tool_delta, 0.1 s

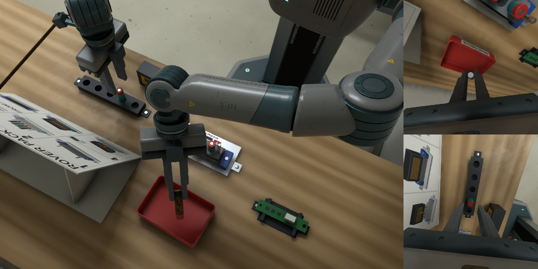R -209 772 507, 0 100 0, 45 0 89, 38. L -46 782 222, 3 86 -51, 99 3 12, 17. Camera 879, 1 91 42, 100 -1 0

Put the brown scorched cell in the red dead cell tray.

R500500500500500500500 L494494508501492508483
